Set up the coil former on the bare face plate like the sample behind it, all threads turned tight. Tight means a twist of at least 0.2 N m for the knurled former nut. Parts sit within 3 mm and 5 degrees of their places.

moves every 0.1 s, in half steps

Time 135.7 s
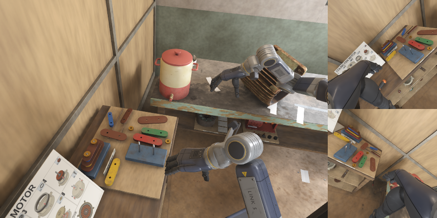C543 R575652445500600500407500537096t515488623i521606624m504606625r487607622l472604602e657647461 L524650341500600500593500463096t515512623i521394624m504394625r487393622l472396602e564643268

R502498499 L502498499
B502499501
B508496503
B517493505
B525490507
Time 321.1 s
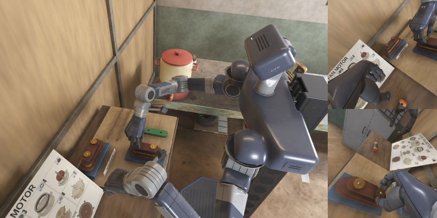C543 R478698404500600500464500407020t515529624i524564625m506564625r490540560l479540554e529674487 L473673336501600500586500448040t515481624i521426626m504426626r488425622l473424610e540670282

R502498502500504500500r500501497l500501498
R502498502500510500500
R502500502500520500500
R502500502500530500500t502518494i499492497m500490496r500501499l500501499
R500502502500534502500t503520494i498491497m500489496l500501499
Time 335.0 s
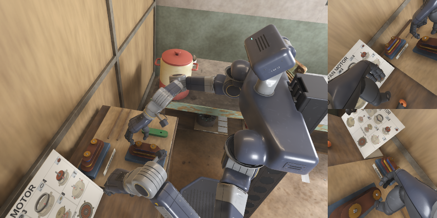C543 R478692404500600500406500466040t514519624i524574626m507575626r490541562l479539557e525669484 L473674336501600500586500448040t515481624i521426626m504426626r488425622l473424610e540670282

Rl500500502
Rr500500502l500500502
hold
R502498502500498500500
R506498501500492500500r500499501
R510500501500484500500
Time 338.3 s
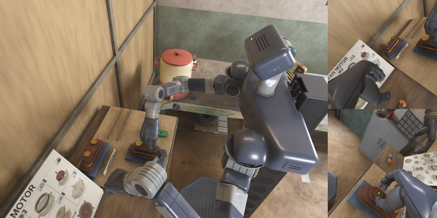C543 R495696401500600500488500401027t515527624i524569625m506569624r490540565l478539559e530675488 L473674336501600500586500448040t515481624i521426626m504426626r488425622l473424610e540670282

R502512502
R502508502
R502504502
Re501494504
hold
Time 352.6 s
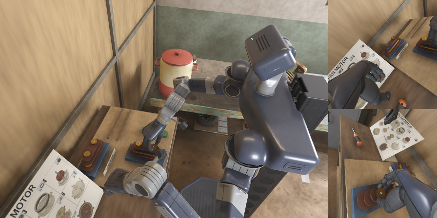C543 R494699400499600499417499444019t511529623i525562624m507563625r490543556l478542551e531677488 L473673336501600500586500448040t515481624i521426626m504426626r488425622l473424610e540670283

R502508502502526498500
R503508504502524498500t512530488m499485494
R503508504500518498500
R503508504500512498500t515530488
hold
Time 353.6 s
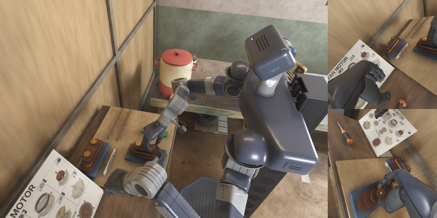C543 R494699400500600500410500457019t509529623i525562624m507564625r490543556l478542551e529677485 L473674336501600501586500448040t515481624i521426626m504426626r488425622l473424610e540670282

Rt500498500i500502500m500502500
R503494504t499496500i500503500m500503500
R504482501500500500500t499496500i500504500m500503500e492482501
R504472501t503491500i500510500m500509500r500498504l500498504e490478499
R502470502t505493501i499510501m500507500l500499503
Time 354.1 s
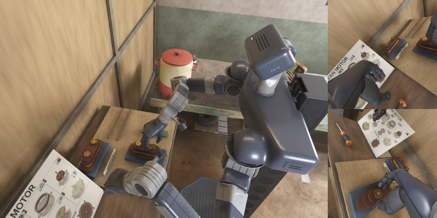C543 R495694401500600500410500457035t510521624i525571625m507571625r490542558l478541553e527674485 L473673336501600500586500448040t515481624i521426626m504426626r488425622l473424610e540670282

R502476500t505496501i499506501r500498507l501498506
R502486500r500500504l500500503
Rt502500500i499499500r500500504l500500503
Rr500500502l500500502
Rt501500500r500500502
R502500502500498500500r500500502
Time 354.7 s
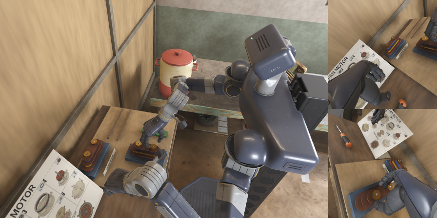C543 R495692401500600500410500457040t514519624i524574625m507574625r490541564l478540558e526672484 L473673336501600500586500448040t515481624i521426626m504426626r488425622l473424610e540670283

R494500503500492500500l500500501
R487500506500484500500r500499501
R479500507498476500500
R473500508498470500500l501499501
R471500510500468500500
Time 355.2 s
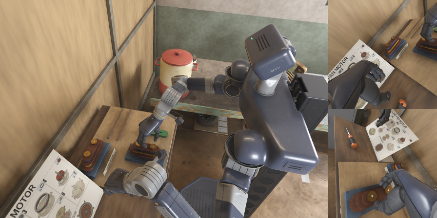C543 R490692402500600500419500442040t515519624i524574625m507574625r490540566l478540559e528673487 L473673336501600500586500448040t515481624i521426626m504426626r488425622l473424610e540670283

R471500510500466502500
R469500508500466502500e503494510
R469502508500466500500e499492506
R473500510498468500500
R477500509498472500500
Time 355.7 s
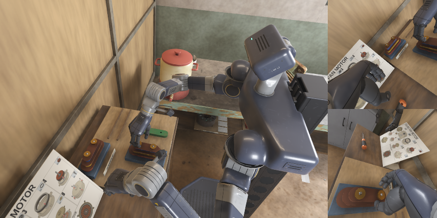C543 R481693404500600500441500419040t515519624i524574625m507574625r490540566l479539560e529672489 L473674336501600500586500448040t515481624i521426626m504426626r488425622l473424610e540670282

R483500506500478502500
R488500504500486502500
R496498503500492500500
R500498502
hold
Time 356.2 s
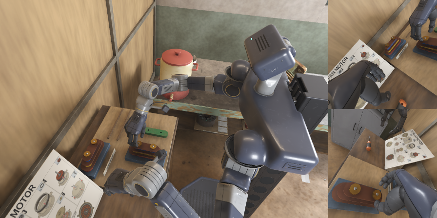C543 R477693404500600500452500412040t515519624i524574625m507574625r490540566l479539560e528671488 L473673336501600500586500448040t515481624i521426626m504426626r488425622l473424610e540670282

hold
R502500502500496500500t500504500i500497500m500497500
R504500501500492500500t501507499l500500499
R504500501500490500500t500503500l500501500
R502500502500492500500t501508499i500496499m500496499r500500499l500500499
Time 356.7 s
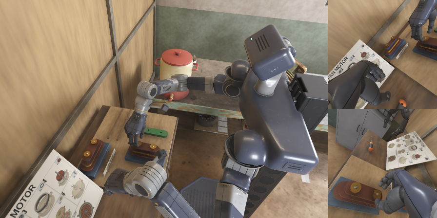C543 R478693404500600500457500410033t515524624i524571625m507571625r490540566l479539559e528672487 L473674336501600500586500448040t515481624i521426626m504426626r488425622l473424610e540670282

R502506502500496500500t501516496i499491498m499492497r500500497l500500498
R502510502t500502500i500498500m500498500r500501500l500499500
R502514502t499493501i500503501m500503501r500500501l500500501
R502516502m500505502
R502514502t500494501
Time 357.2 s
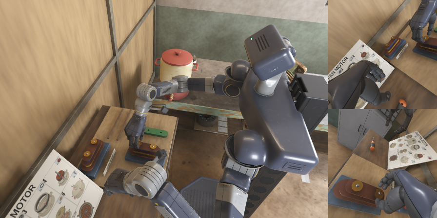C543 R477697404500600500458500409031t515524624i523570625m506570625r490540566l479539559e528673487 L473674336501600500586500448040t515481624i521426626m504426626r488425622l473424610e540670282

R502510502
R502508502
hold
R502502502
hold
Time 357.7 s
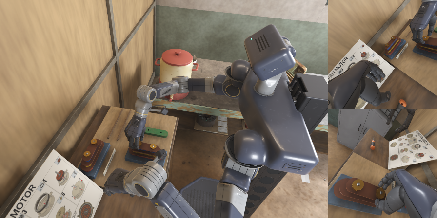C543 R477698404500600500458500409033t515523624i523571625m506571625r490540566l479539559e529675487 L473674336501600500586500448040t515481624i521426626m504426626r488425622l473424610e540670282

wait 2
Rt500506500i500495500m500495500
hold
Ri500495500m500495500
Rt500499500i500495500m500495500
Rt500499500i500495500m500495500
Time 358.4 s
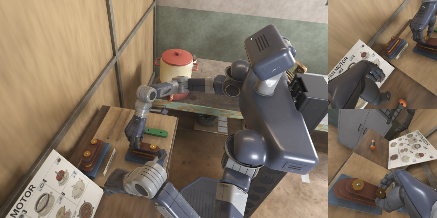C543 R477698404500600500458500409024t515527625i523565626m506566625r490540566l479539559e529675487 L473673336501600500586500448040t515481624i521426626m504426626r488425622l473424610e540670282

Rt500507498i500497499m500498499
Rt502520494i499493497m500494496r500501498l500500498
Rt503531489i498488495m500489494r500500497l501500497
Rt503531488i498486495m499487494
Rr500500497l501501497
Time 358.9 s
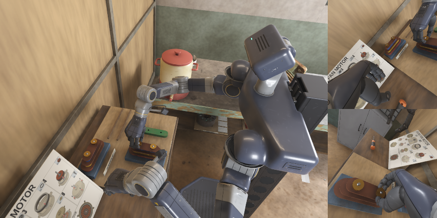C543 R477699405500600500458500409020t516530624i524564625m506565625r490540563l479539557e529675487 L473673336501600500586500448040t515481624i521426626m504426626r488425622l473424610e540670282

Rt501521493i498489497m500490496r500500497
Rl500500498
Rt501520494i498490497m500491497r500500497l500500498
Rl500500498
Rr500501497l500501498
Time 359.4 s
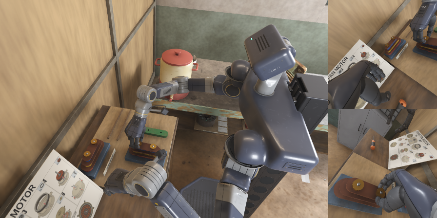C543 R477698404500600500458500409020t516529624i523564625m506564625r490540559l479540553e529675487 L473673336501600500586500448040t515481624i521426626m504426626r488425622l473424610e540670282

R502498502500506502500
R502498502498516502500e505498509
R502502502498526500500r499501499l500501499
R502506500500532500500
R502508500500536500500t503522492i499490497m500490496l500501499
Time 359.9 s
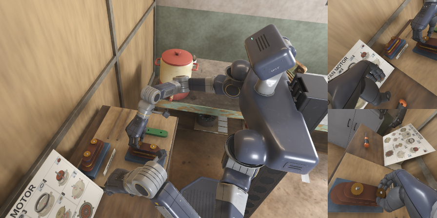C543 R478699404499600500443499418019t513529624i524563625m505564625r490542557l478541552e530675488 L473673336501600500586500448040t515481624i521426626m504426626r488425622l473424610e540670282

R500510502500536500500t505525490i498489496m500488495r500501499
R500510502502532500500t507529489i498489496m500487494
R500510502502528498500t509530488i498489496r500501499
R501510504500526498500t512530488
R501508504500528500500e497498496
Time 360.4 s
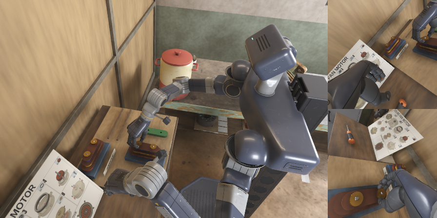C543 R478699404499600499422499438018t507530623i524561624m506564624r490543556l478542551e530676487 L473674336501600501586500448040t515481624i521426626m504426626r488425622l473424610e540670283

R501508504502528500500
R501508504502528498500t517530489i497490497m499486495
R501508504500528498500
R501508504500528498500t521530488
R503508506502524498500
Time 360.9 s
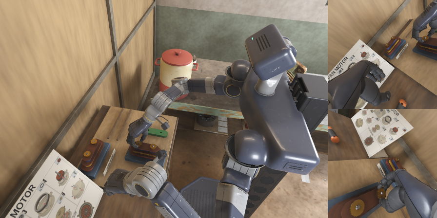C543 R477699404499600499409498458017t504530623i525561624m505563624r490543556l478542551e528675485 L473674336501600501586500448040t515481624i521426626m504426626r488425622l473424610e540670283

R504508503502520498500t523531487i496489496m500488495
Rt522530487i496487495m500491496
hold
Rt523530487
hold
Rt515524492i498489497m500493497
